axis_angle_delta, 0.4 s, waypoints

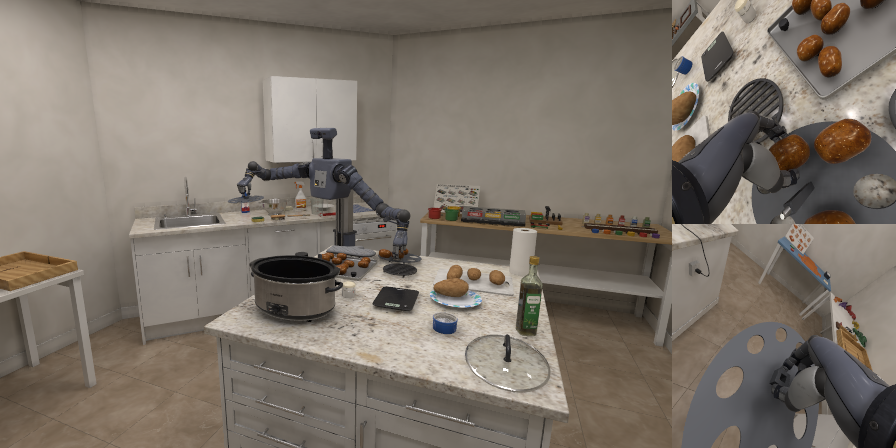R 553 -261 303, 0 0 -100, 94 34 0, 9, tips 16 30 124, 15 62 126, 7 45 63, -10 43 56, -22 42 51. L 162 736 49, -23 -12 -97, -87 -42 26, 43, tips 15 -17 124, 24 -76 125, 7 -75 125, -10 -43 56, -22 -42 51. Base. Camera 1844 2095 715, -65 -73 -22, -75 67 0

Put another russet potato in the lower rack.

right position: -0.1 0.0 0.1; gripper: 0.0; thumb: 0.4 3.0 -1.2; index: 0.7 -3.2 -1.6; middle: 0.0 0.0 0.0; ring: 0.0 0.0 0.0; little: 0.0 0.0 0.0
left position: 0.0 -0.1 -0.6; rotation: 0.90 -0.44 0.05 0.2; gripper: 4.8; thumb: 0.0 0.3 0.0; index: 0.0 -0.3 0.0; middle: 0.0 -0.3 0.0; ring: 0.0 0.0 0.0; little: 0.0 0.0 0.0
base: 0.0 0.0 0.0
